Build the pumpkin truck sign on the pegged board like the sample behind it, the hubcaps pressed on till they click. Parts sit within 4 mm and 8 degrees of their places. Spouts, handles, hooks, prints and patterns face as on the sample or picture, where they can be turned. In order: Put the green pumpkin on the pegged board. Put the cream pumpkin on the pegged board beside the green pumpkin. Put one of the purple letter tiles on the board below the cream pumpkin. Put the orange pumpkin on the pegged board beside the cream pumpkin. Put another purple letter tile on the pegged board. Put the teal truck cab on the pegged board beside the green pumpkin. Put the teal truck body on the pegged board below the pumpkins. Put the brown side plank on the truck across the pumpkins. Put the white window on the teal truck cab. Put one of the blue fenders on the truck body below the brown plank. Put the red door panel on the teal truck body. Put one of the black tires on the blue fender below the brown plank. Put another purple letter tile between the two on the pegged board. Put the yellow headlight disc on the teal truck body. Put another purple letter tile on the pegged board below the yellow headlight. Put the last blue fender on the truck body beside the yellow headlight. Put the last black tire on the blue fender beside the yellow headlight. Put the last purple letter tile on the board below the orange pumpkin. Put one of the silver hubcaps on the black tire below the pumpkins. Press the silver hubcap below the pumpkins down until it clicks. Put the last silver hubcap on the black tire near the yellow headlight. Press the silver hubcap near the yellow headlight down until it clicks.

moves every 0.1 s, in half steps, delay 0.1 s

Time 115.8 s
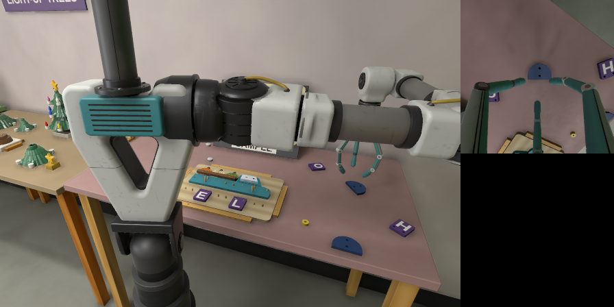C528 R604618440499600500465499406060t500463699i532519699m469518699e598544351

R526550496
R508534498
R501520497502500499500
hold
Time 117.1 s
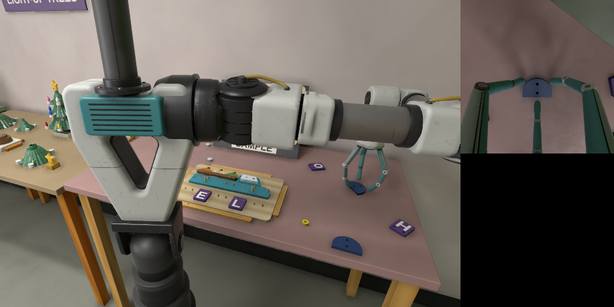C528 R610631440500600500465500406060t500463699i532519699m469518699e598544352

R497508499
hold
Rt500500501m499500501
hold
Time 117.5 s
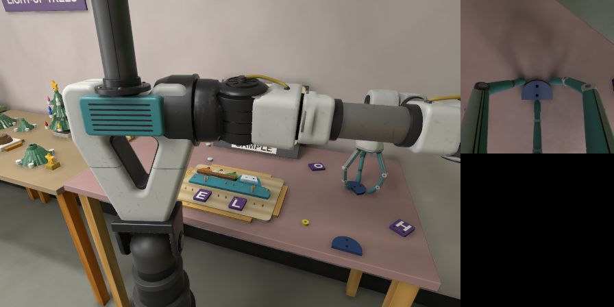C528 R610633440500600500465500406060t500463699i532519699m469518699e598544352

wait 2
Rt500503500i498499500m502498500
Rt500509500i493496500m507495500
Rt500512500i490494500m510494500
Rt500501500i499499500m501499500
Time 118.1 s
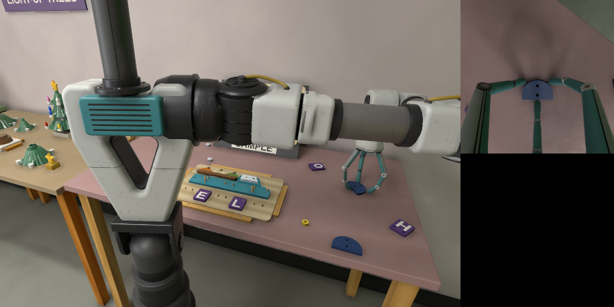C528 R610633440500600500465500406054t500467700i529517699m471517699e598544352

Rt500503498i495497498m506496498
Rt500505498i493496498m508495498
Rt500507498i492496498
Ri493496499
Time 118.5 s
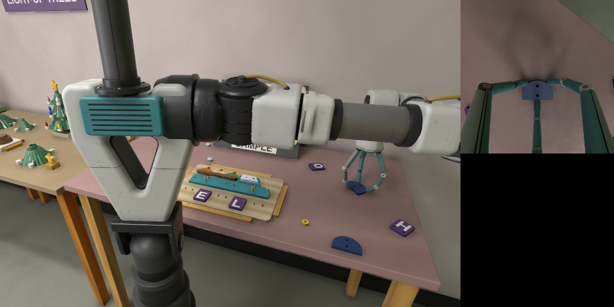C528 R609633440500600500465500406049t500470699i527516699m473515699e598544352

Rt500506499
Ri493496499
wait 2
R499480498
R496458498501498497500
R483426499501490497500e499504491
R465404500499482498500m509495498e498506492
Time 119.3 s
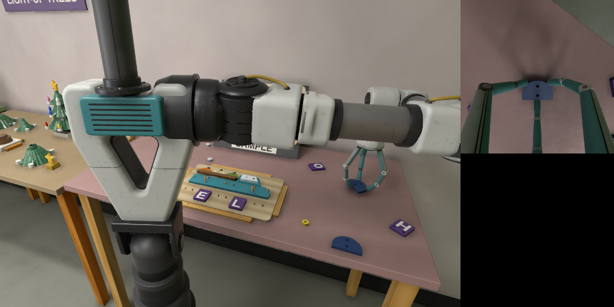C528 R610630440500600500465500406049t500470699i527516699m473516699e598544352

R432408504500474500500
R399428507500470500500
R371456508500468500500
R358478509498468501500
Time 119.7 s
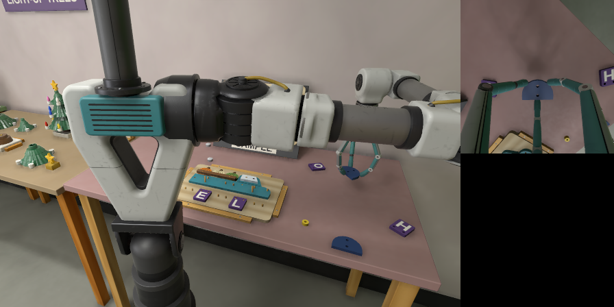C528 R599617441501600501479501402049t500470699i527516699m473516699e598544351

R354490509498468501500
R351496509498468501500i492497498
R351498509498466501500
R351498509500466500500
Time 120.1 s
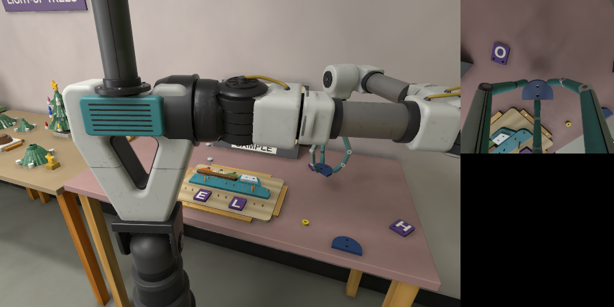C528 R576615443501600500496500400049t500470699i527516699m473516699e599543356

R351498509501468502500
R351498509501468502500
R351498509499468503500
R351498509498468501500e497490619
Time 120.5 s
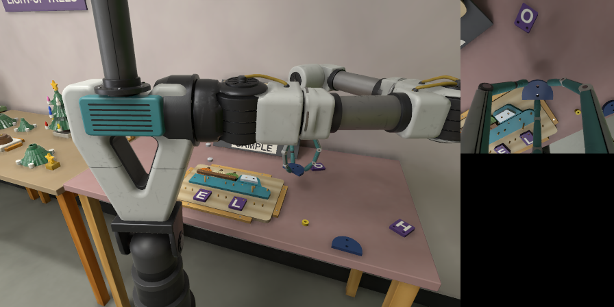C528 R552615445501600501515500401049t500470699i527516699m473516699e600541368

R351498509498468501500e487484629
R351498509500466500500e480482636
R351498509500466500500e467482646
R351500509501466502500e453484650
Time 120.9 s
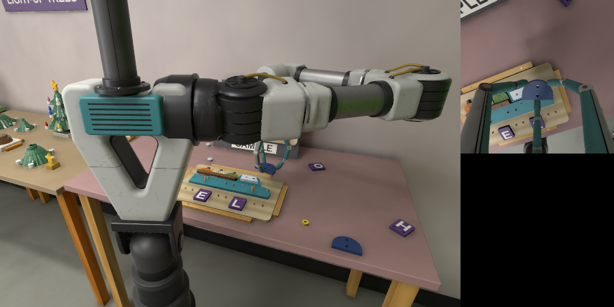C528 R529615446501600500532500405049t500470699i527516699m473516699e598539390

R352498510499468503500e442484650
R351498509499468503500e426486652
R351498509498468501500
R353502508500468500500
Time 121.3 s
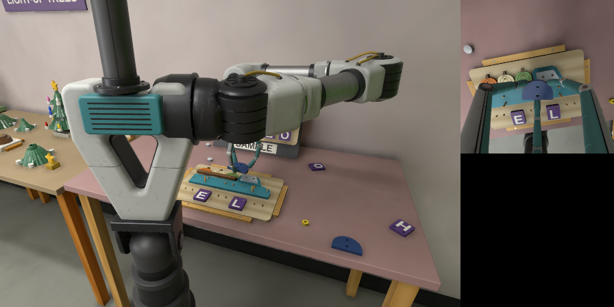C528 R505615448501600500549500413049t500470699i527516699m473516699e589536416

R364508508501474502500
R379516506501480502500
R412524502
R444528501
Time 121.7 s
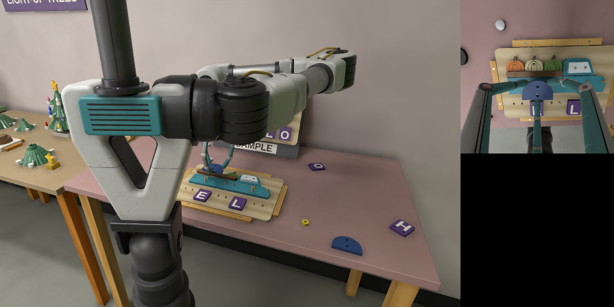C528 R484617450501600500561499421049t500470699i527516699m473516699e572536439

R473524498
R488518500e495506503
hold
hold
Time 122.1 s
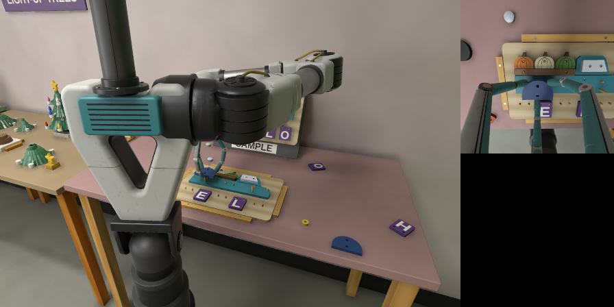C528 R479621450501600500562499422049t500470699i527516699m473516699e566538445

hold
R498498497
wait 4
R498500497
R498500497500498500500
R497504495
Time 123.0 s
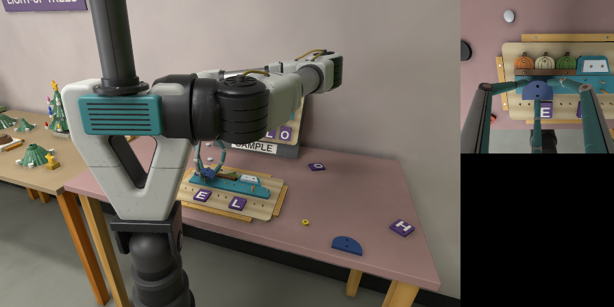C528 R479622450500600500562500422049t500470699i527516699m473516699e566538445

R498506497
R498508497
R497510499
R497510499
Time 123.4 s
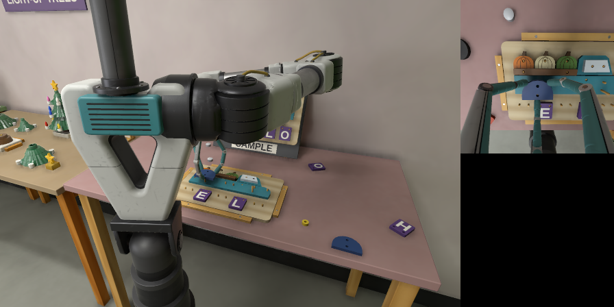C528 R479623450500600500563500422049t500470699i527516699m473516699e566538445

R497512499
R498512497
R498512497
R498510497
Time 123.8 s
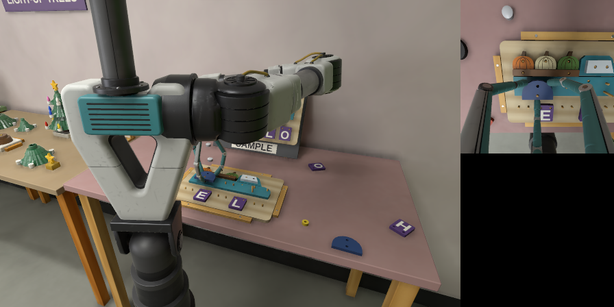C528 R479625450500600500563500422049t500470699i527516699m473516699e566540445

R497510499
R497510499
R499510498
R499508498
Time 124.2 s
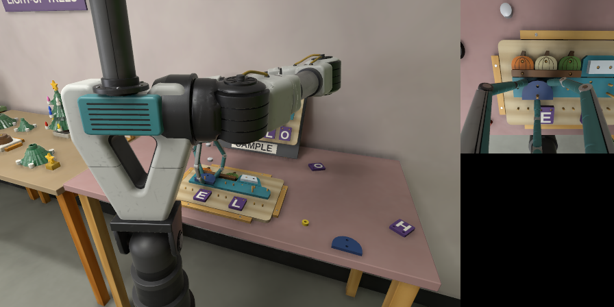C528 R479627450500600500563500422049t500470699i527516699m473516699e566541446

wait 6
R498500497
hold
hold
Rt500502500i496498499m505498499
R496498498t500501500i499500500m500500501
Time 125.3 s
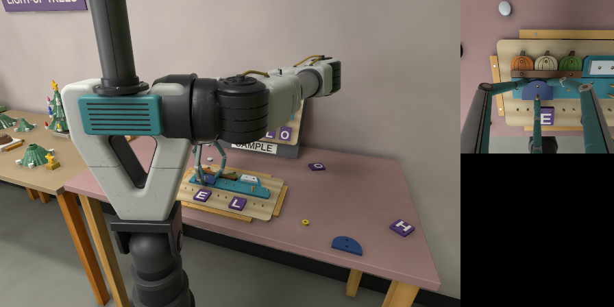C528 R479628450500600500563500422049t500470699i527516699m473516699e566541445

R496496498t500499500i501501500m499501500
Rt500498500i501501500m499501500
R499494498t500498500i502501500m498501500
R499492498t500497500i502501500m498501500
R499478498t500497500i502501500m497501500
R497462499t500497500i502501500
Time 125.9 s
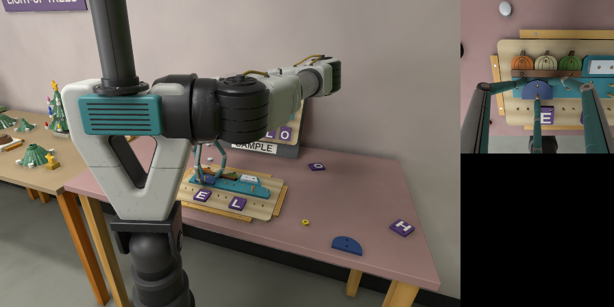C528 R479627450500600500563500422056t500466699i530518699m470517700e566541445

R497442499
R497430499
R498436497
R498450497e511470491
